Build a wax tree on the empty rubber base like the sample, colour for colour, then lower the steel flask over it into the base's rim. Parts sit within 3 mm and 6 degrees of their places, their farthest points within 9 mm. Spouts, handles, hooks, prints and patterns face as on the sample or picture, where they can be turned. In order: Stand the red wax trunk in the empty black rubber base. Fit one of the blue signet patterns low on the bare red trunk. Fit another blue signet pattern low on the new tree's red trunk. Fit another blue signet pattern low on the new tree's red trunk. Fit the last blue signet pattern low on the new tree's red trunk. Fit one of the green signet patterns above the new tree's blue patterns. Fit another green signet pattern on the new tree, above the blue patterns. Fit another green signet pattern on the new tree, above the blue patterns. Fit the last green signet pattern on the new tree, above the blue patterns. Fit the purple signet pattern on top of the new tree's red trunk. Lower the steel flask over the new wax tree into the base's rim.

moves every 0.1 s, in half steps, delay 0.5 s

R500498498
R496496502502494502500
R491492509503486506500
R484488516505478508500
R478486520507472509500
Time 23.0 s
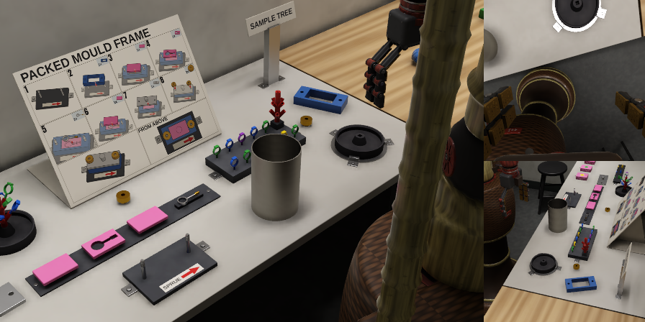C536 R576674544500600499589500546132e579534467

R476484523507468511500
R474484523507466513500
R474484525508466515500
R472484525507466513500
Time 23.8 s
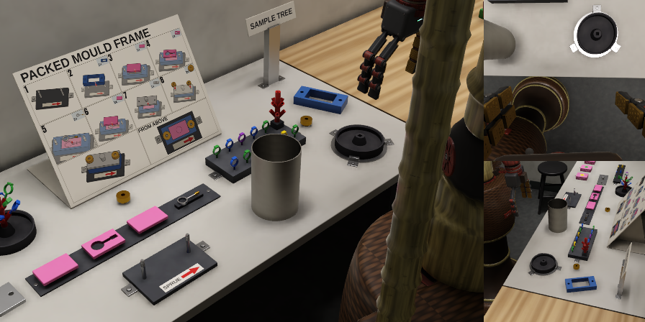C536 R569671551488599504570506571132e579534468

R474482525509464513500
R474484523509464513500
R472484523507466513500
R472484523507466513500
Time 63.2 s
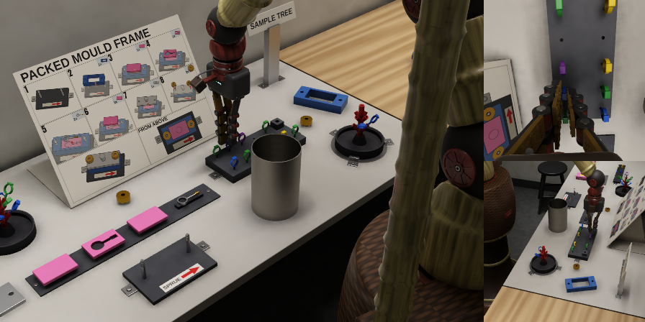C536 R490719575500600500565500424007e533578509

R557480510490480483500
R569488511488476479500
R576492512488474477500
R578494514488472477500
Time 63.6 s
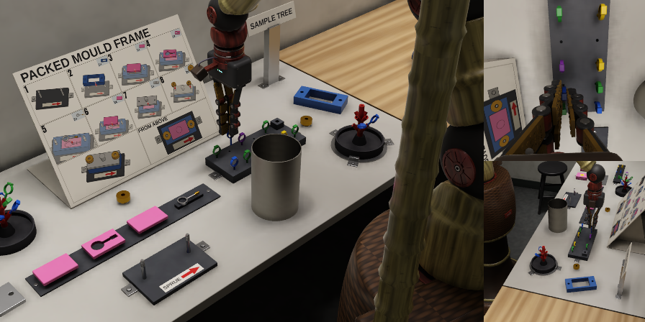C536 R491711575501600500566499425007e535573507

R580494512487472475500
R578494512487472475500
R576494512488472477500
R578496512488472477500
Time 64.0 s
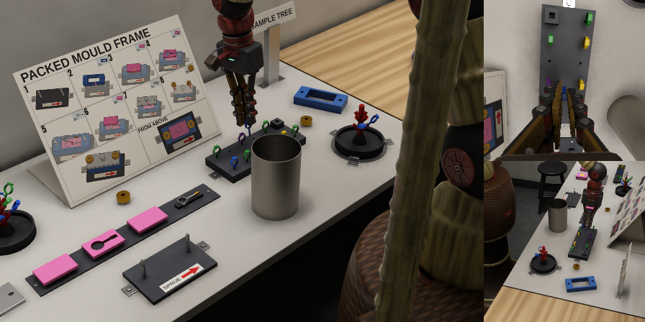C536 R502707578513599494575487436007e537573509

R580494514490472477500
R578494514489472475500
R576496512487472475500
R573498511488474477500
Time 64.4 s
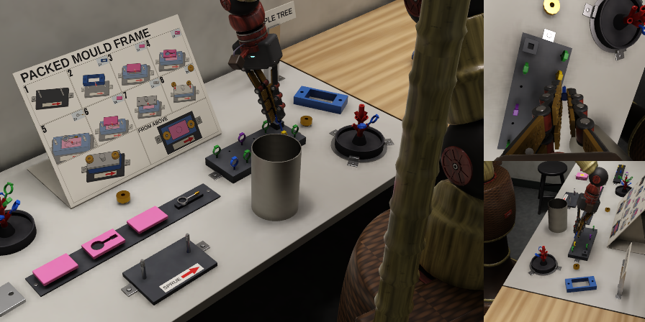C536 R518706581530595489583468454007e538576514

R567502509490478483500
R557506506493482487500
R540508502497488490500
R526510499499494494500
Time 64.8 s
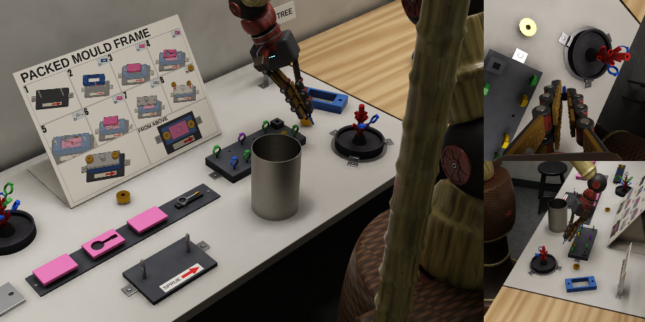C536 R535705584548587490584451475007e539579517

R514506499
R506502499500498500500
hold
hold
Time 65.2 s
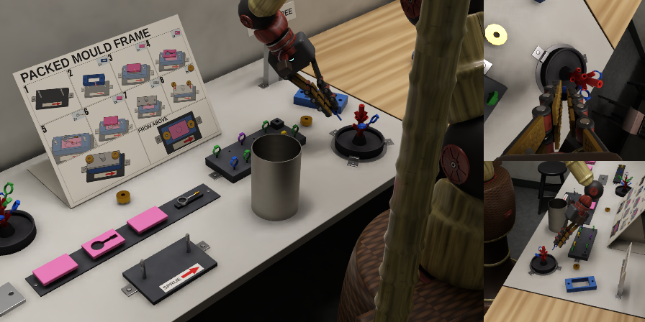C536 R548706587560580492579439493007e541582519

hold
hold
R506496495502500500500
R509498493
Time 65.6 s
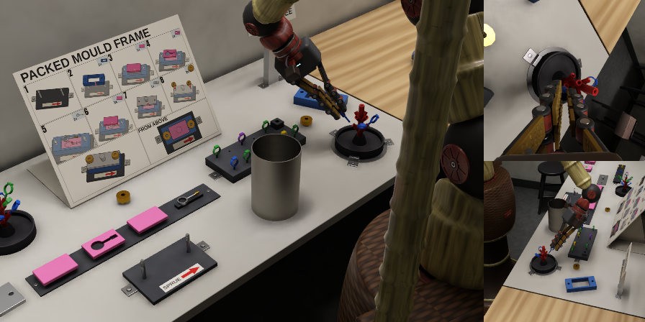C536 R552708587562578493578437495007e542583520

R509500493502500500500
R508500495
R506502497
R508504499
R510508499
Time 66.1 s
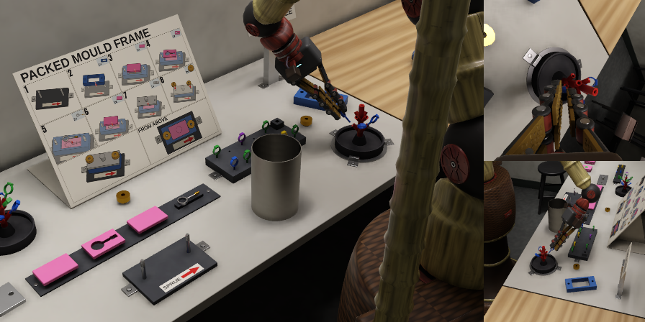C536 R552708587562578494578437495007e542582520

R512510499
R514510497
R516510496
hold
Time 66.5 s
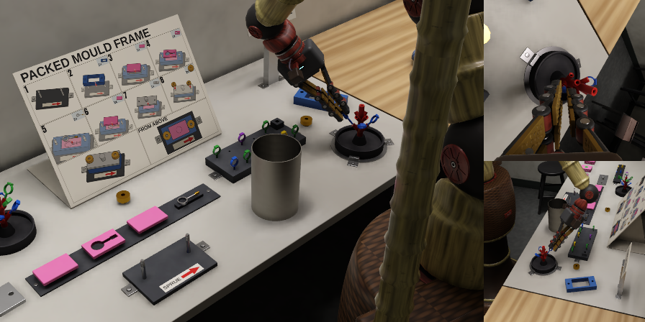C536 R553709586563578495578437495007e542582519

hold
hold
R504500498
R502498498500500500511
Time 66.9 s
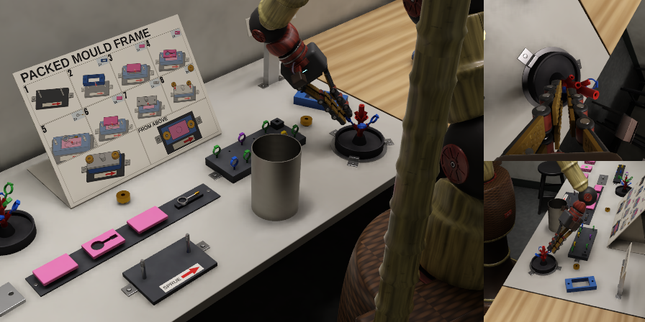C536 R555711586563578495578437495007e543583520

hold
R502496498
hold
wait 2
R500496498
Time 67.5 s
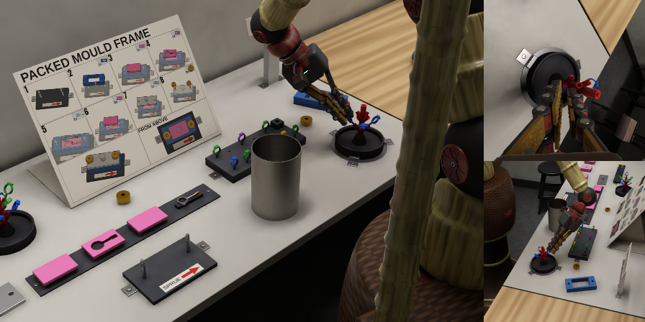C536 R556711586563578495577437495007e543583520

R490488497500502502500
R478478496502504502500
R463474492505506506500
R452478483505512510500
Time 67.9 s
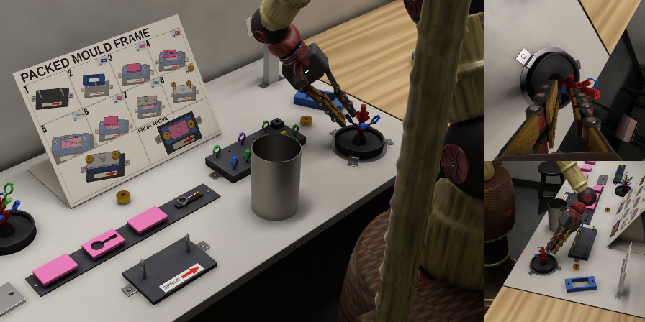C536 R556711586563578495577437495018e543583520

R441486476508518515500
R433494471510522519500
R428500465510526521500
R428502463510528523500
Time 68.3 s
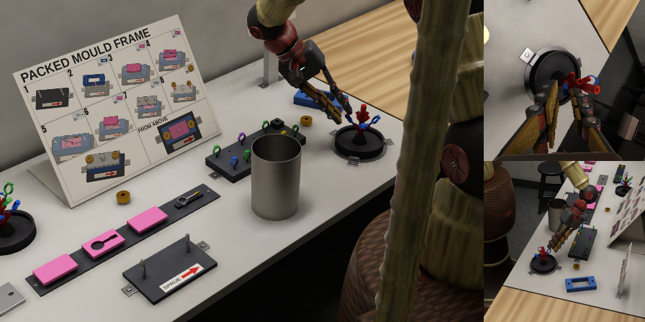C536 R553709586562578494578438493018e542582520

R426504461513528525500
R426504461513530525500
R426504461513530525500
R426504463513528525500
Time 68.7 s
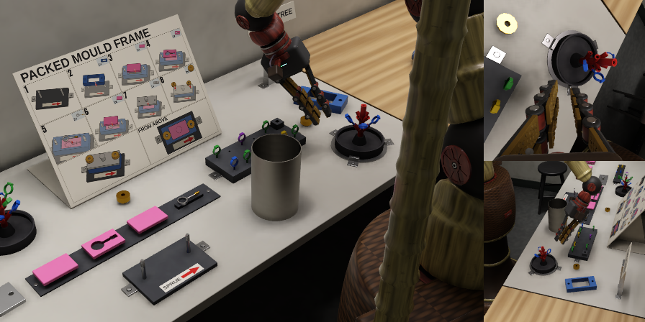C536 R539707580552585492583448478018e540578516

R426504463511528525500
R426504463511528525500
R426502463513528525500
R430504463512528523500
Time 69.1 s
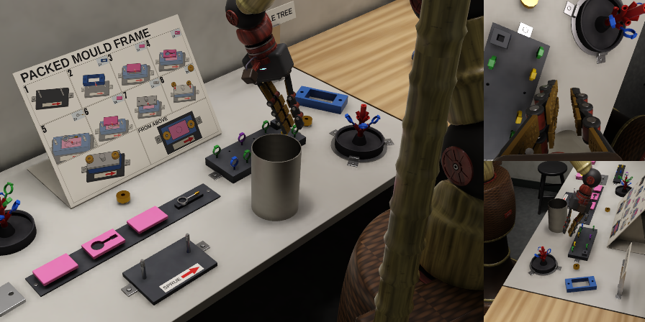C536 R523708572535593491583465456018e539573510

R440508468510524521500
R453512477508518517500
R470516485503512512500
R483516492503508508500
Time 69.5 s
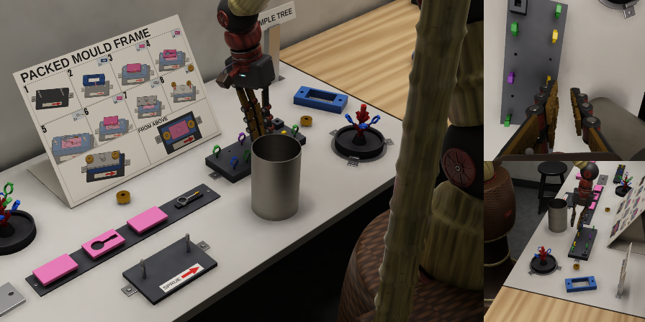C536 R507709565516598494576483438018e537569504

R493510495
hold
hold
hold
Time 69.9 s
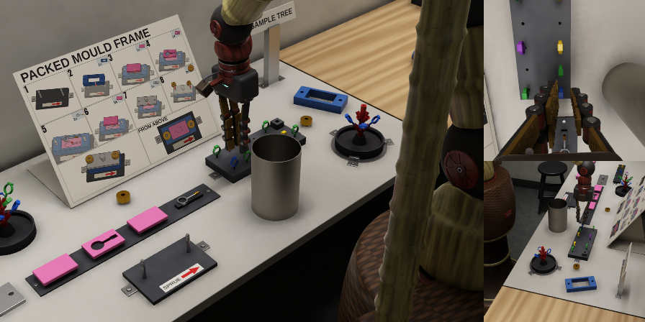C536 R494712558503600499567497426018e536567499

R504504500
R504512500500500502500
R504516500
R504516500500500502492
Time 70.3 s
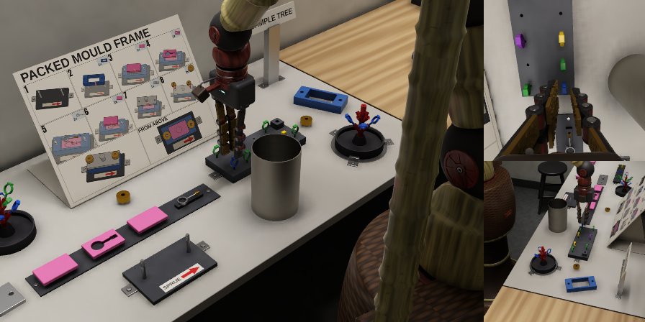C536 R493714558501600500565499424018e535567499

R504512500
R504506500
R502500500
hold
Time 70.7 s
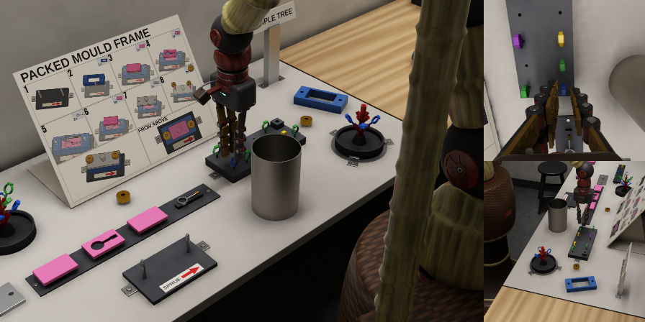C536 R493716558500600500565500424018e535568499

R502496498500500500489
Re498516502
hold
hold
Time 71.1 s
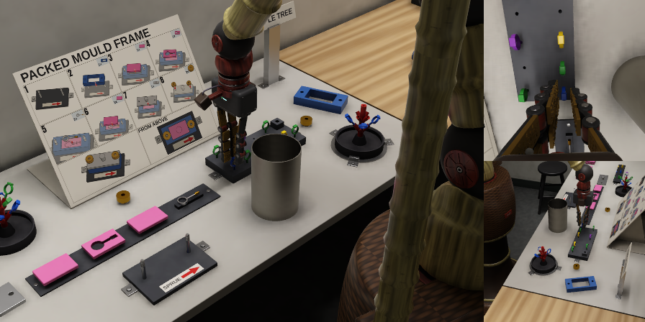C536 R493719558500600500565500424014e535570500

hold
hold
hold
hold
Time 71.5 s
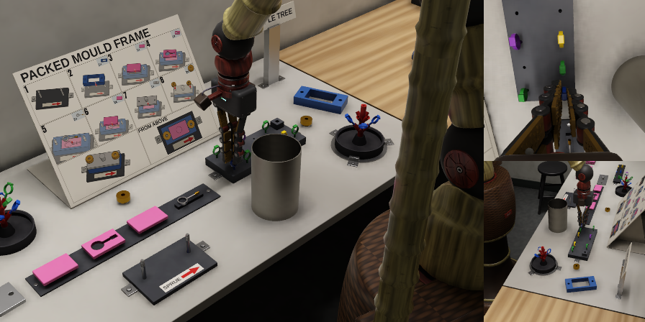C536 R493719558500600500565500424007e535570500

R504482498
R504466500
R508450503498500500500
R519444506496504498500
R536444516492508497500
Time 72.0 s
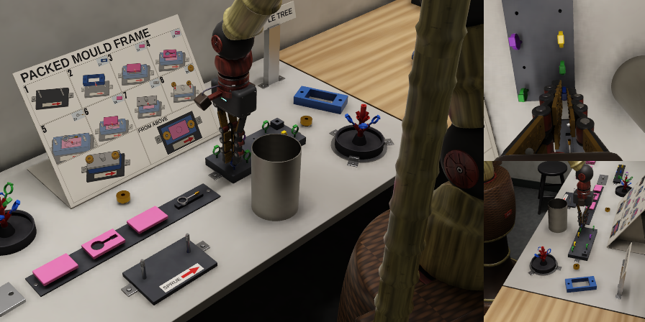C536 R493719558500600500565500424007e535571500

R551444527488512497500
R570446539483518496500
R581450544481520494500
R572460539483518494500
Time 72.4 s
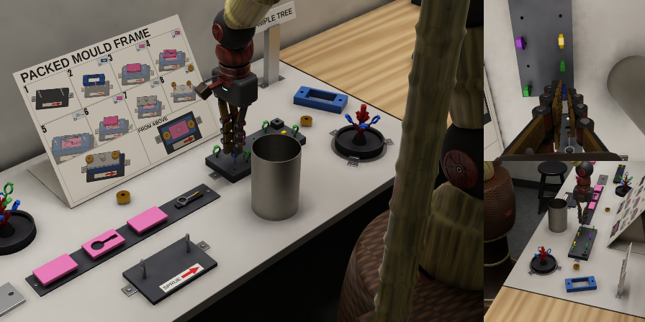C536 R494711558500600499565500424007e536567498

R559468528487514493500
R549472523489512495500
R551472525487514495500
R568468537483518496500
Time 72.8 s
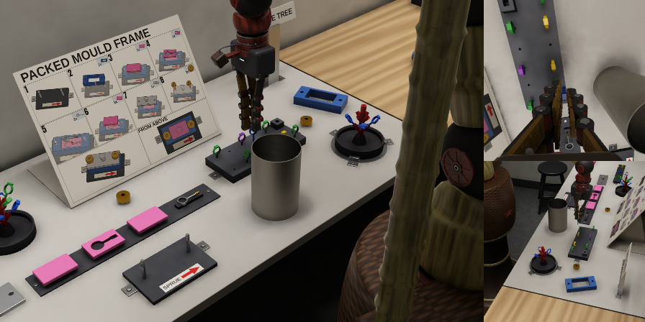C536 R506700565502599490556490418007e543563500

R587466547481522494500
R598470552479524492500
R598478550479522492500
R581488542481518494500
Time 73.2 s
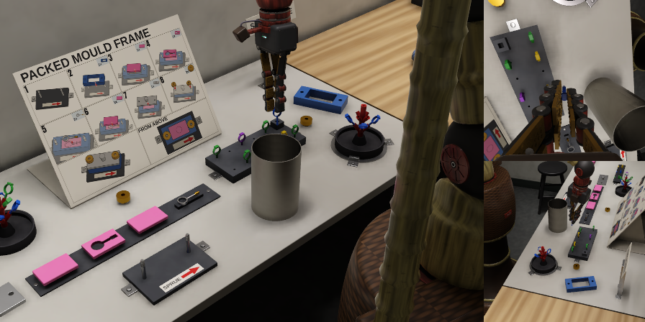C536 R517694572504598479546480414007e549563507

R562494532487514495500
R551496525489512495500
R551498525489512495500
R564508532485518493500
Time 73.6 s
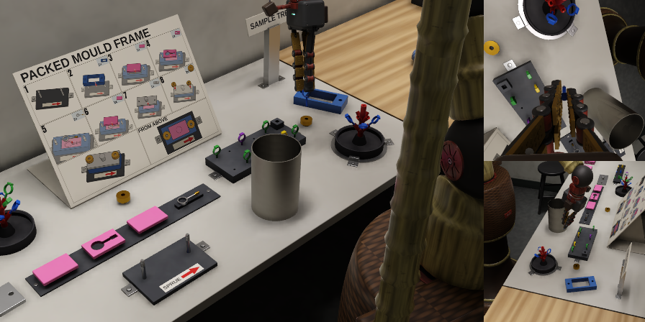C536 R535688583504594465531466411007e556568517

R574522539481522494500
R572542539479524494500
R561560530479522494500
R541568512483518494500
